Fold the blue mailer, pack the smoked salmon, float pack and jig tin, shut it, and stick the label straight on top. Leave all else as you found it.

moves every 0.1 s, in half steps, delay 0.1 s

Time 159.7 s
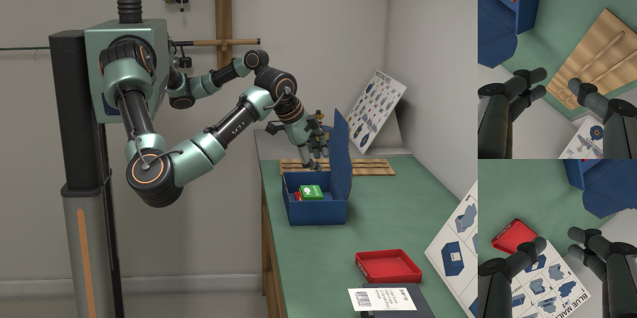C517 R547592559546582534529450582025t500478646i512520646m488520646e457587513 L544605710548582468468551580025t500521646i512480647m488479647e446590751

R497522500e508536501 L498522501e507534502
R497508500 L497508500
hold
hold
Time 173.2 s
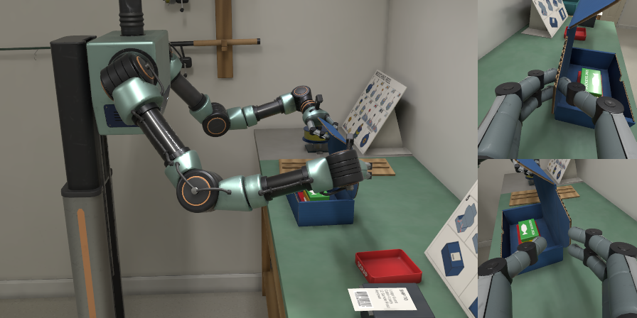C517 R570605580523534591597498476025t500479646i512521647m488520647e478600538 L571609674527534410404502472000t500508645i512494647m488492646e477604716

R498498501500500497500
R513502513501498489500
R526506523502496483500
R522504518502496486500
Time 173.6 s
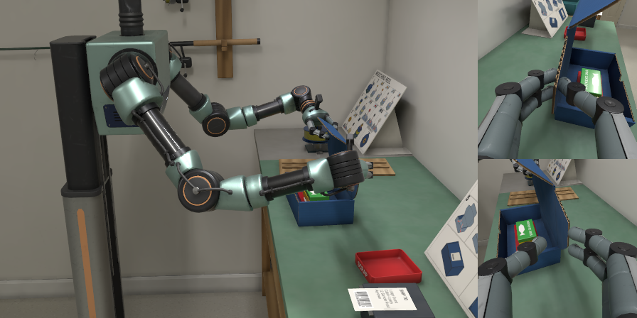C517 R572605582524532592597492477025t500479646i512521647m488520647e480600541 L571609674527534410404502472000t500508645i512495647m488492646e477604716

R509502511
R503504520
R504510538
R510514548
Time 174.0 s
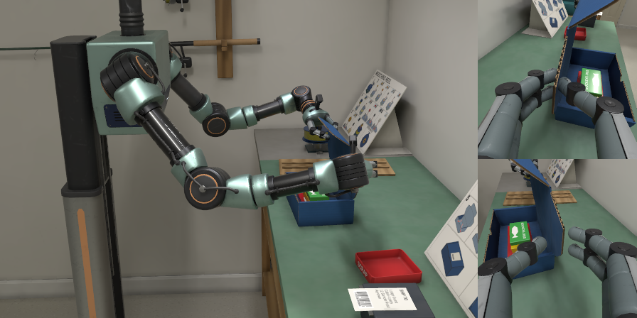C517 R575607587524531592597490478025t500479646i512521647m488520647e482601545 L571609674527534410404502472000t500508645i512494647m488492646e477604716

R510514545
R505506529
hold
R497498500
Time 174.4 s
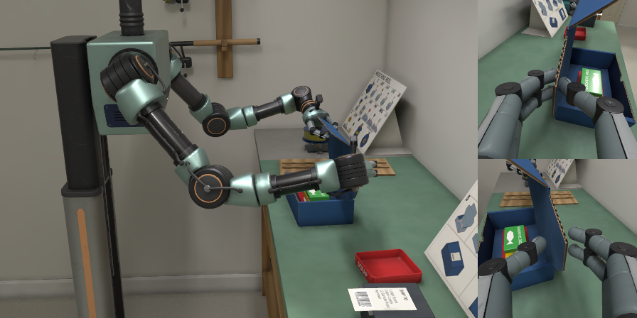C517 R576609594524531592597490478025t500479646i512521647m488520647e483602549 L571609674527533410404502472000t500508645i512494647m488492646e477604716

hold
Rt500505500i500496500m500496500
Rt500506500i500495500m500495500
Rt500506500i500495500m500495500
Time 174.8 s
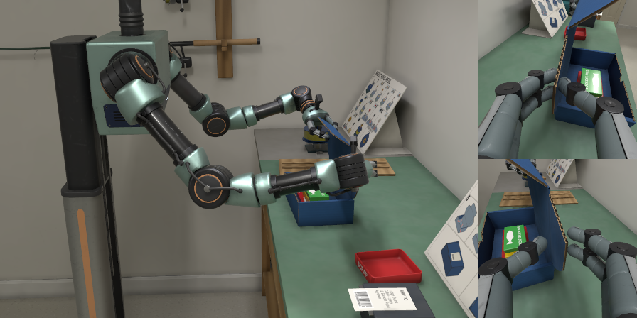C517 R576609594524531592597490478018t500482646i512518647m488518647e483602549 L571609674527534410404502472000t500508645i512494647m488492646e477604716

Rt500506500i500495500m500495500
Rt500506500i500495500m500495500
Rt500506500i500495500m500495500
Rt500506500i500495500m500495500
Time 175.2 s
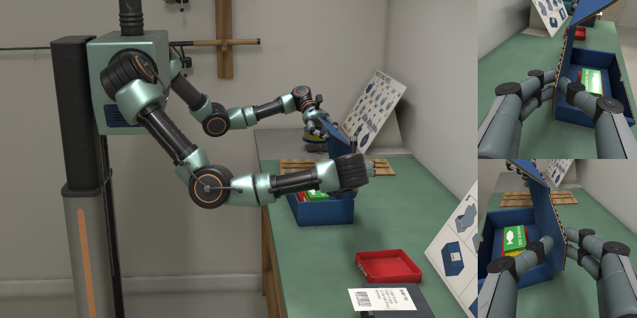C517 R576609594524531592597490478006t500489646i512512647m488512647e483602549 L571609674527534410404502472000t500508645i512494647m488492646e477604716

Rt500505500i500495500m500495500
Ri500495500m500499500
Rt500504498i500497499m500497499 Li500515493m500515493
Rt500510494i500493496m500492496
Rt500515491i500489494m500488494
Rt500516491i500488494m500487494
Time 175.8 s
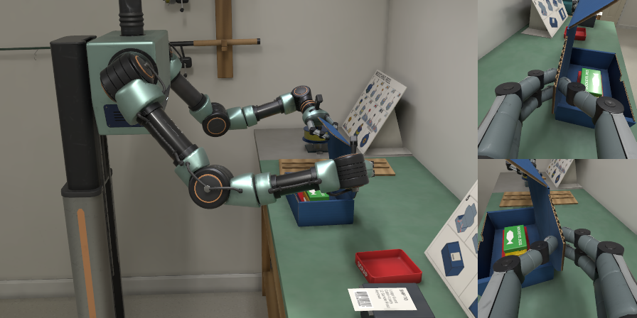C517 R576609594524531592597490478000t500493645i512509646m488510647e483602549 L571609674527533410404502472000t500508645i512494647m488492646e477604716

R496498498500502500500t500515492 L496498501502498499500
R490500500501516502500 L490498500500486497500
R483500501503530500500 L484500499499472493500
R474500502504538499500 L479500499499464488500
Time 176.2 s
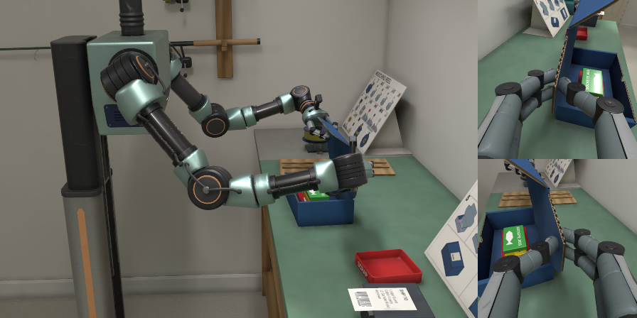C517 R576609594531531590595490471000t500494645i512509646m488509646e477606548 L571609674533533412406503466000t500508645i512494647m488492646e471608718

R474500502504538499500 L479500499499464488500
R476502506504540499500 L482502499498464491500
R481502507506540498500 L484502495496464495500
R479502509506538498500 L481502492495464496500
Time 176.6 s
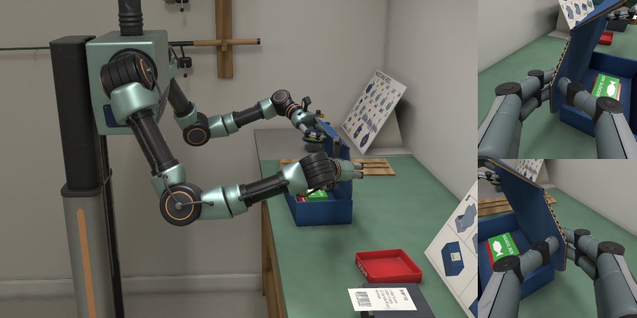C517 R572610595555528579583491445000t500494645i512508646m488511647e461614548 L567610673557529423419509443000t500507645i512494647m488492647e456615717

R477504510506538498500 L480502490495464496500
R470508513508536491500t500513493m500485493 L481502489496464498500
R465514517509532483500 L480504487496464495500
R460518521508528478500 L473508481496468488500
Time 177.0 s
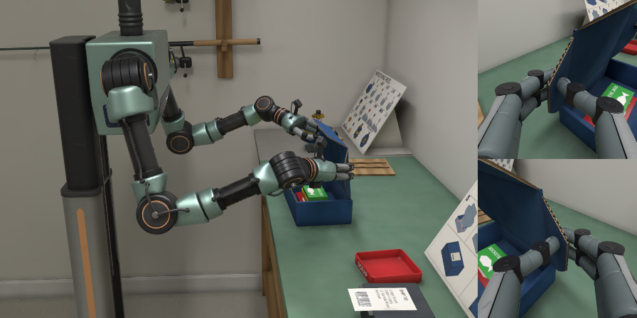C517 R567610596575521563566490425000t500495644i512509646m488511646e445620555 L564610672575526440436509424000t500507644i512494647m488490647e443620709

R458522525507524477500 L466514476496472478500i500516492m500518491
R461526535506516475500 L464520470498480474500
R463532544503506475500t500513494m500488496 L463524463498484474500
R467538536499502473500 L471524456499490476500
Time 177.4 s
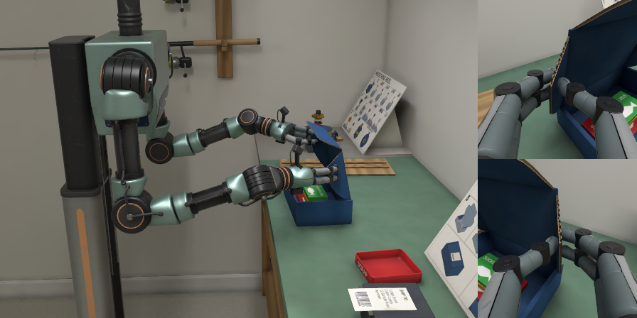C517 R559613601586503551551483416000t500494645i512510646m488508645e429623570 L557612668588511455453515413000t500507644i512493647m488492646e426623692

R473544521494502472500i500486494m500491497 L480522452501496479500t500484492i500518492m500514494
R477550510492502473500 L484522457504500479500
R478554504493502475500t500516491i500485495m500490496 L481526472508500478500t500481490i500519492m500511495
R482556503493502475500 L479536483513500477500
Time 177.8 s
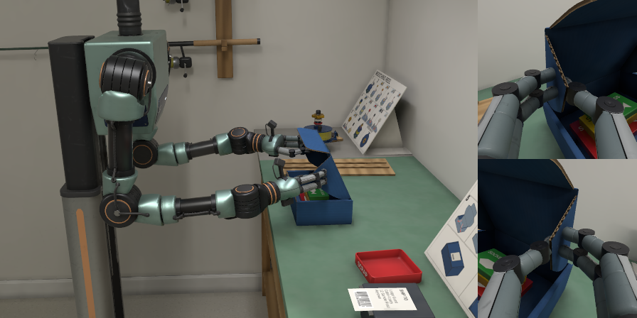C517 R553619604586486549544471415001t500493646i512514646m488508646e423622574 L552617662591497459461523411000t500509646i512490647m488495645e419621680

R492540503493502485500 L483540488513500477500
L485542491512500476500m500510496
L489536493510500480500
L495520494509500488500
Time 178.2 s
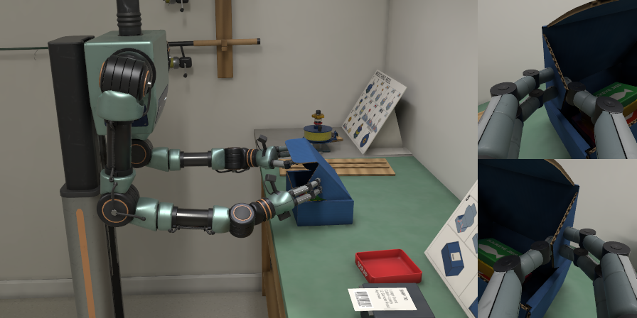C517 R551625604586479547538466414000t500494645i512514647m488508646e423622575 L548624661591483462469535411000t500509646i512489648m488495645e416621680

hold
hold
Rt500513493i500487496m500491496
Rt500506497i500494498m500496498
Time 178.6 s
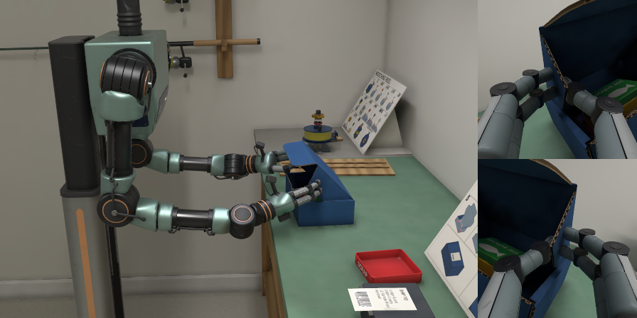C517 R551625604586479547539466414000t500494645i512514647m488508646e423622575 L547625661591481463472537412000t500509646i512488648m488495645e416621680

Rt500499500i500501500m500501500 Lm500508496
Rt500498500i500502500m500502500
Rt500497500i500503500m500503500
Rt500496500i500504500m500504500
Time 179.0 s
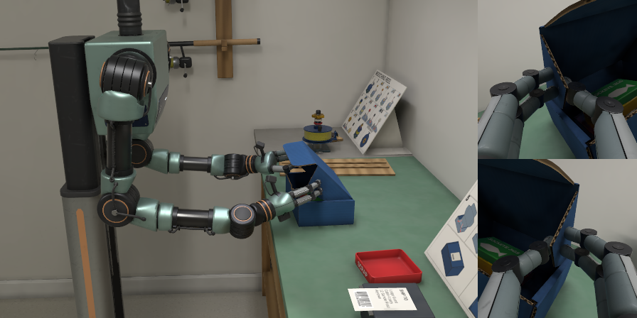C517 R551626604586480547539465415005t500491646i512516646m488510646e423622575 L547625661591481463472537412000t500509646i512488648m488495645e416621680

Rt500487500i500510500m500511500
Rt500480500i500520500m500522500
Rt500480500i500521500m500522500 Lt500480489i500523490m500507497
R500498500i500510500m500512500
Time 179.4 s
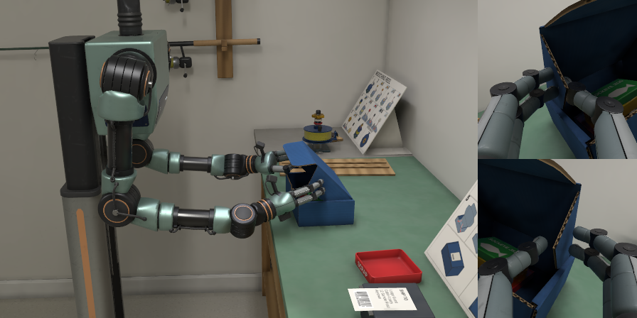C517 R551625604586480548539465415042t500473646i512534647m488529646e423623575 L547625661591481463472537412000t500509646i512489648m488495645e416621680

Ri500499500
hold
Rm500499500
R499498498
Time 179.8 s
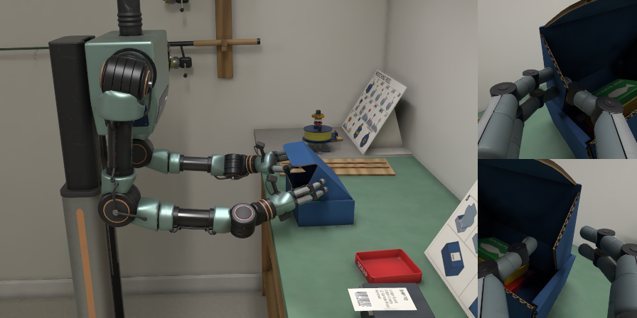C517 R551625605585480548540465415049t500467646i512533647m488533646e423623575 L547625661591481463471537412000t500509646i512489648m488495645e416621680

hold
R496498498
R492498496 Lm500506498
R475500494
R457502493
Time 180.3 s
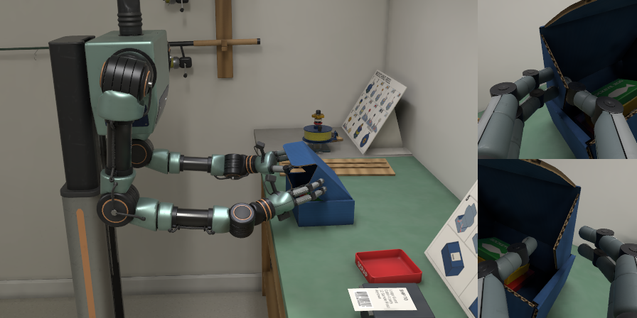C517 R549625604586480548540465415049t500467646i512533647m488532646e421622574 L547625661591481463471537412000t500509646i512489648m488495646e416621680

R445502492
R444500490
R452502487
R464502483500498500500
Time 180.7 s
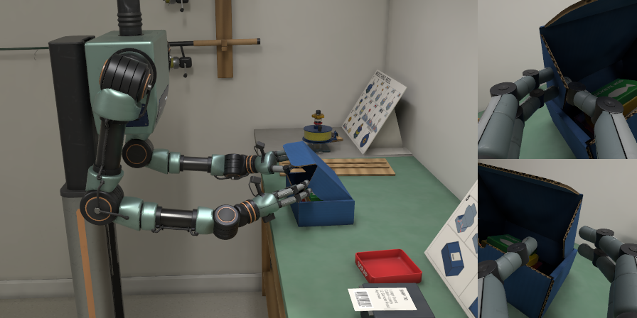C517 R538626602586481548540465415049t500467646i512533647m488532646e411620572 L547625661591481463471537412000t500509646i512489648m488495646e417621680

R483496475500488510500
R498488468501474524500
R507484464501466534500
R509484463499462538500 Lt500480488m500505498
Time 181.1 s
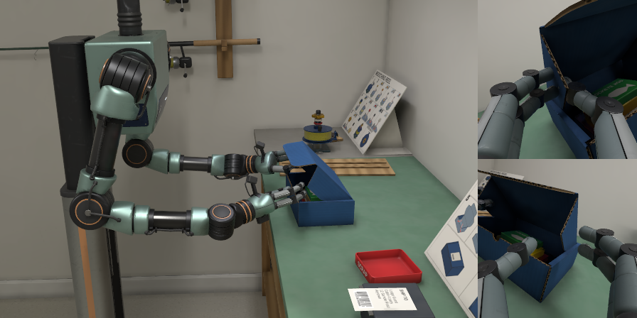C517 R536624596579493561557473423049t500467646i512533647m488532646e412618554 L547625661591481463471537412000t500509646i512489648m488495646e417621680

R509482463501462540500
R510484464501462540500
R512480470498462537500
R517474477493460533500
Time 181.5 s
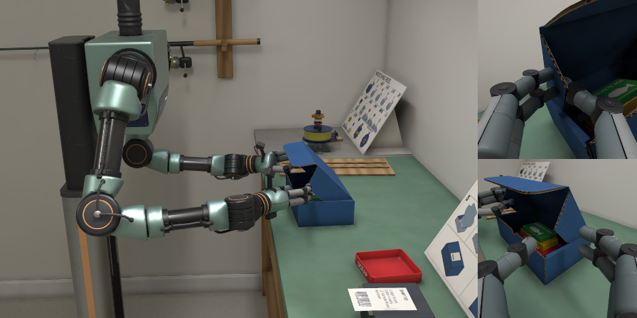C517 R538621589558513581582492443049t500467646i512533647m488532646e426611531 L547625661591481463471537412000t500509646i512489648m488495646e417621680

R527464492486458524500
R535452506478454514500
R539446518476452508500 Li500524489m500504498
R540444519475450507500
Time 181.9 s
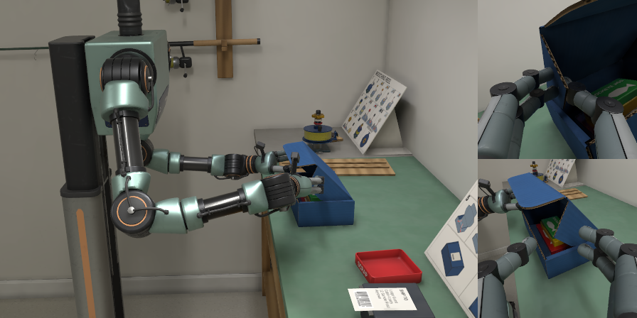C517 R544613590527530592596497473049t500467646i512533647m488532646e451610532 L547625661591481463471537412000t500509646i512489648m488495646e417621680

R540446519474452505500
R540444519474452505500
R529454518480462503500
R512476509490480503500
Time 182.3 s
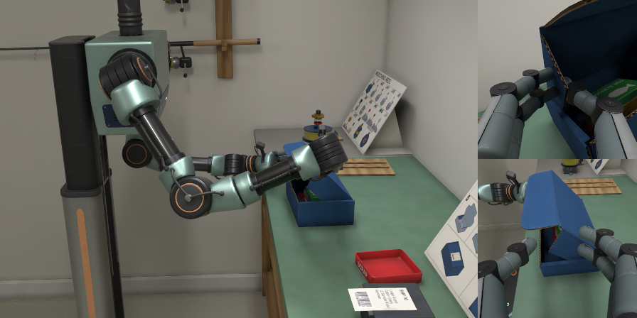C517 R552603593496546589600499505049t500467646i512533647m488532646e480603545 L548625661591481462471537412000t500509646i512489648m488495645e416621680

R498494501 Lt500479488m500503499
hold
hold
hold
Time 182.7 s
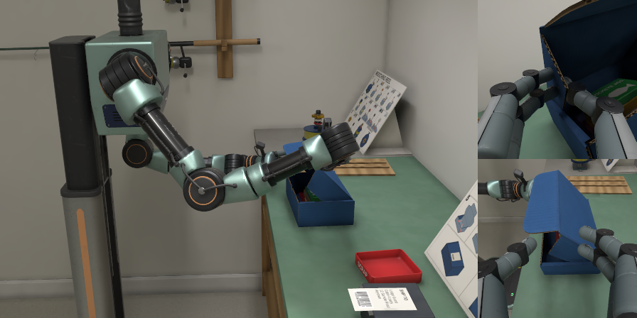C517 R552602594494547588600500507049t500467646i512533647m488532646e481602546 L548625661591481462471537412000t500509646i512489648m488495646e416621680

hold
R498498501
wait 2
R494500532
R491502560499502498500 Li500524489m500502500
R488504575
R489504571
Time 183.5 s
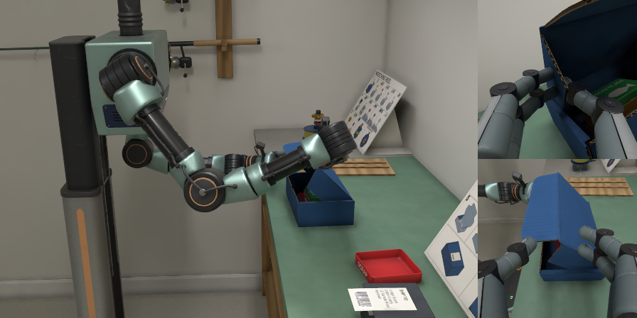C517 R551603602495547588600499507049t500467646i512533647m488532646e480606553 L548625661591481462471537412000t500509646i512489648m488495646e416621680

R489504571
R489504567
R489512544501502492500
R488522514501500484500
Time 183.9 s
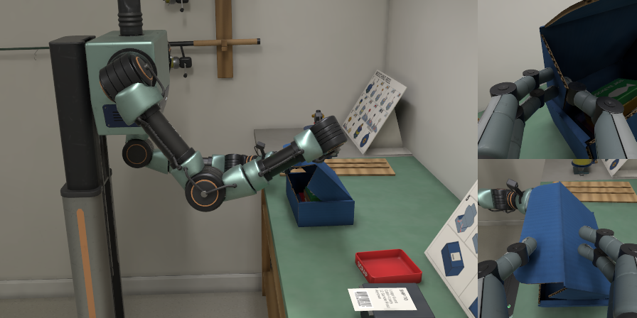C517 R549604616495547588600499506049t500467646i512533647m488532646e478609564 L548625661591481462471537412000t500509646i512489648m488495646e416621680

R489526499501500482500
R490524497501500482500
R493516498
R496506501
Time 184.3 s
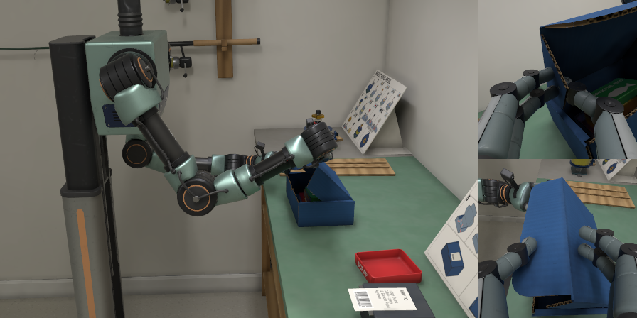C517 R547609616501547588599486506049t500467646i512533647m488533646e473613563 L547625661591481462471537412000t500509646i512489648m488495646e416621680

R498502501500500500500
Rt500499500
Lt500483491i500519492m500501500
Rm500499501 L496502495506506501500t500494498i500507498
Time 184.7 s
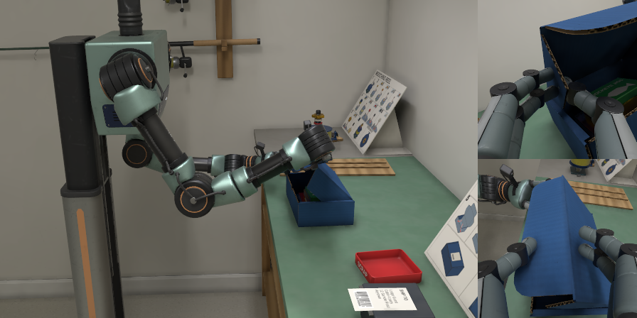C517 R547609617502547588599485506049t500467646i512533647m488533646e473613563 L547625661591481462471537412000t500509646i512489648m488495646e416621680

L494502492506508501500t500501500i500499500m500499500
L494500492t500502500i500498500m500498500
L495498494t500503500i500497500m500497500
R497500500 L495496496t500504499i500497499m500497499
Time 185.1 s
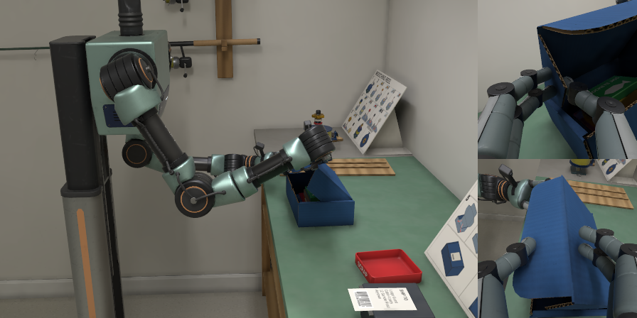C517 R547609617501547588599486506050t500466646i512533647m488533647e473613563 L547626660590482460469539413006t500512647i512485648m488492647e416621681

L489496499t500511499i500491498m500487499
L472498499t500509499i500491498m500487499
Rm500499499 L452500500i500495499m500491500
L442500500i500500501
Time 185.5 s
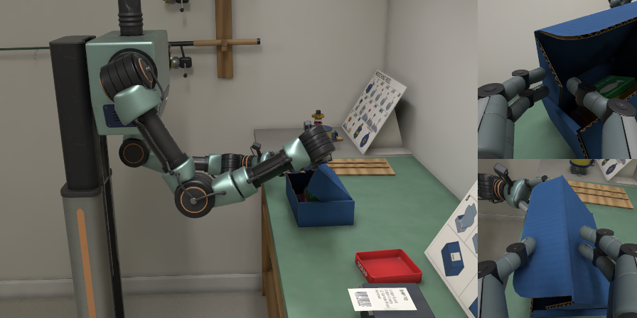C517 R547609616501547588599486506050t500466646i512533647m488533647e473613563 L541625660589482459468539414026t500521645i512477646m488480646e411620680

Rt500501499 L443500501i500502500
L455502507i500502500
Rm500498500 L467500516500502503500
L481494527497512512500
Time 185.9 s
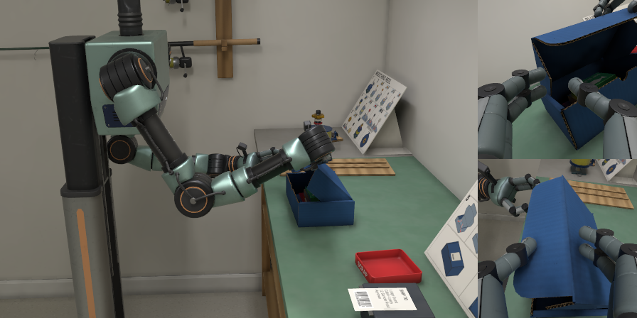C517 R547610617501547588599486506050t500466645i512533647m488533647e473613564 L531626661589483459467539414026t500522645i512479647m488480646e402617682

L493488536494522525500
Rt500500501 L501484544493528533500
Rm500497500 L503484546493530536500
L502484549491532537500
